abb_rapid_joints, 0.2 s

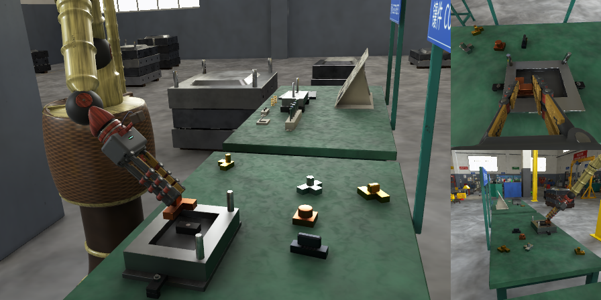R joints 51 15 59 71 -97 -38 -130, 581 -413 123, 72 8 -69, 12 -99 1, 33. Torso joints 285. Camera 1055 -1116 501, -41 85 -33, 91 41 -5
MoveAbsJ [51.3,15.2,59.0,71.0,-96.6,-38.3,-129.8], vmax, fine, tool0;
g_MoveTo 33.2;
Set_torso [284.7];

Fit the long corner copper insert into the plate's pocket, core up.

MoveAbsJ [51.2,15.1,59.6,70.9,-95.8,-38.2,-130.7], vmax, fine, tool0;
g_MoveTo 0.0;
